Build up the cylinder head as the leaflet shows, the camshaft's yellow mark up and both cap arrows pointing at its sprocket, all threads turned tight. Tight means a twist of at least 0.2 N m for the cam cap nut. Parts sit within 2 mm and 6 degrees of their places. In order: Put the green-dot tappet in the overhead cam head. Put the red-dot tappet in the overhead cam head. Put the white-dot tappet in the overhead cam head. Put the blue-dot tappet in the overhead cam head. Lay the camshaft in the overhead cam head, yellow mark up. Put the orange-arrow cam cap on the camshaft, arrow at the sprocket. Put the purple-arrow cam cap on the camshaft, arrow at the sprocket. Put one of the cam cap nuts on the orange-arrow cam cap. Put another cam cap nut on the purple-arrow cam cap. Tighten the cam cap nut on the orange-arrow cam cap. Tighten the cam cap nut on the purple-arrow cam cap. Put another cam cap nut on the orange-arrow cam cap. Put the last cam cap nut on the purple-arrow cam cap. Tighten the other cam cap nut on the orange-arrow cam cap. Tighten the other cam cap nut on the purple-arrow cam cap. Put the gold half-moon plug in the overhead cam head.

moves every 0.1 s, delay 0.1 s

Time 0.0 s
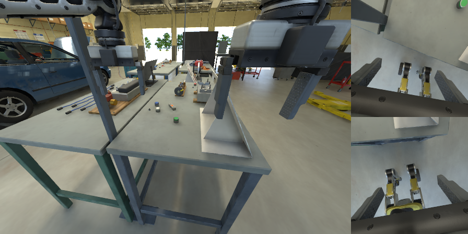C531 R534526294500600500600500499110e598485263 L459531339500600500600500499110e418490282 E500530

hold
R500498500 L500498500
R500493500e500493500 L500493500e500493500
R500486500e500485500 L500486500e500485500
R500480500e500479500 L500480500e500480500
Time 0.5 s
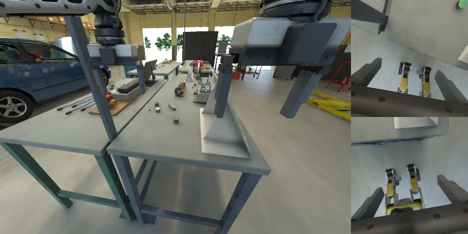C531 R534526294500600500600500499110e598486263 L459531339500600500600500499110e418490282 E500530

R500475500e499478500 L500475500e501478500
R500473500e499478500 L500473500e502477500
R500476500e499478500 L500476500e501478500
R500479500e500479500 L500479500e500479500
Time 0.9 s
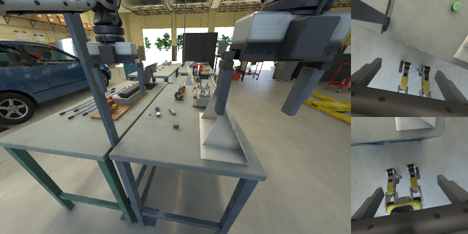C531 R534524295500600500600500499110e597486263 L459529339500600500600500499110e418490282 E500530

R500480500e500479500 L500480500e500479500
R500480500e500479500 L500480500e499479500
R500479500e500479500 L500479500e500479500
R500480500e500479500 L500480500e500480500
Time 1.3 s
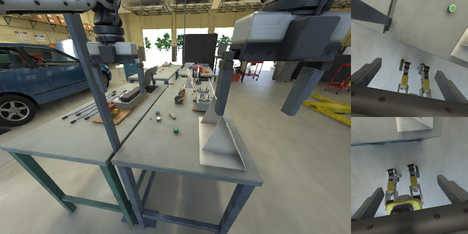C531 R534524295500600500600500499110e597486263 L459529339500600500600500499110e418490282 E500530

R500480500e500480500 L500480500e500480500
R500480500e500480500 L500480500e500480500
R500480500e500480500 L500480500e500480500
R500483500e501481500 L500483500e499480500
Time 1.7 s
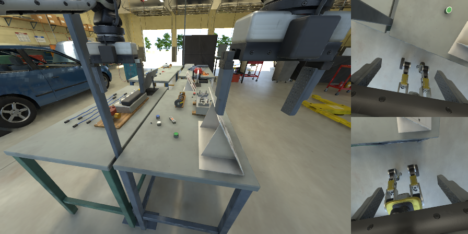C531 R534524295500600500600500499110e597486263 L459529339500600500600500499110e418490282 E500530

R500489500e502484501 L500489500e497484500
hold
R500500500
hold
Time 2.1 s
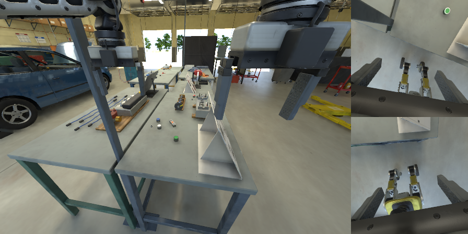C531 R534526294500600500600500499110e598485263 L459531339500600500600500499110e418490282 E500530

hold
hold
R507502502500506500460
R517506504500513500460
R531511507500522500460
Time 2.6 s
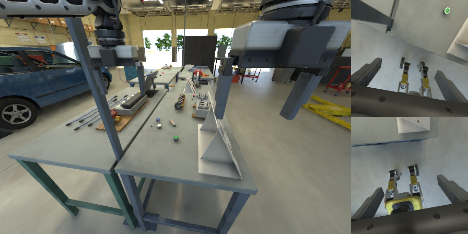C531 R535526295500600500600500496106e599485263 L459531339500600500600500499110e418490282 E500530

R542514509500530500475e525514483
R550517511500536500500e528518479
R553519511500539500500e528522480 L500500500
R555520512500540500500e527525482
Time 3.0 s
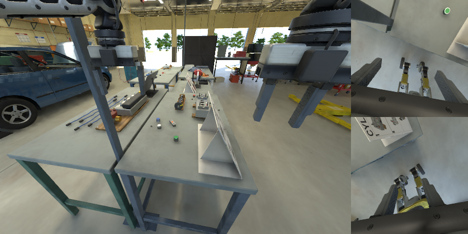C531 R555533299500600500586500450050e612494254 L459531339500600500600500499110e418490282 E500530

R555519512500540499500e525530486
R552518511500538499500e521530489
R546517511500534499500
R535512508500526499500
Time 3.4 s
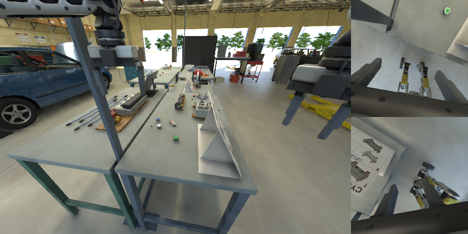C531 R577542304500600500545500411050e621506248 L459531339500600500600500499110e418490282 E500530

R523508505500517499500
R511503503500508500500
R503501501
hold
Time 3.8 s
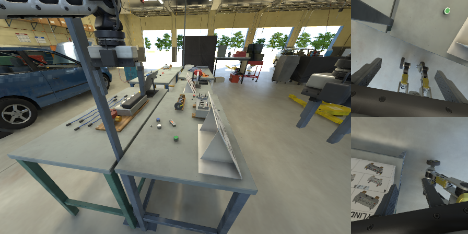C531 R586545306500600500525500403050e623509247 L459531339500600500600500499110e418490282 E500530

R500500500
hold
B500500497
B500500491
B500500484
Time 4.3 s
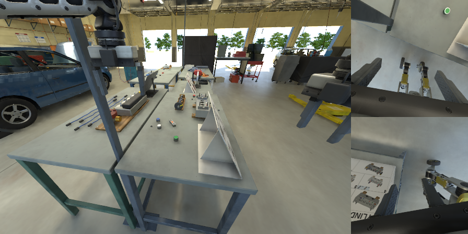C531 R586545306500600500525500403050e623509246 L459531339500600500600500499110e418490282 E500530

B500500478
B500500471
L501500500 B500500465
R501500499 B500500459
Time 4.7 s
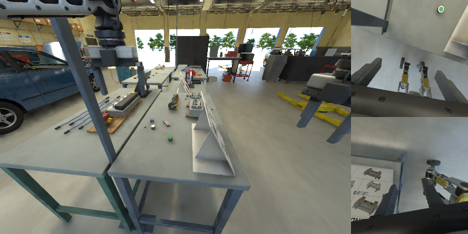C531 R586545306500600500525500403050e623509247 L459531339500600500600500499110e418490282 E500530

B500500453
B500500448
B500500443
R500500500500501500500 B500500438
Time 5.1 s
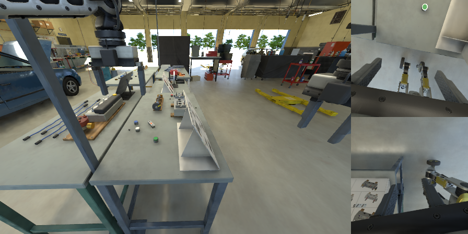C531 R586545305500600500525500403050e623510247 L460531339500600500600500499110e418490282 E500530

B500500433
L501500500 B500500429
B500500426
B500500423
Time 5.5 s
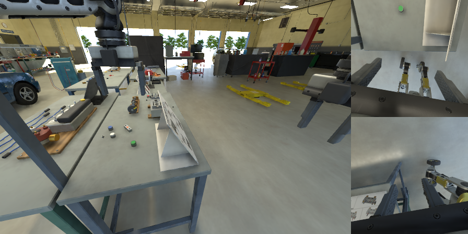C531 R586545305500600500524500403050e623510247 L460531339500600500600500499110e418490282 E500530

B500500420
R501500499 B500500417
B500500416
B500500415
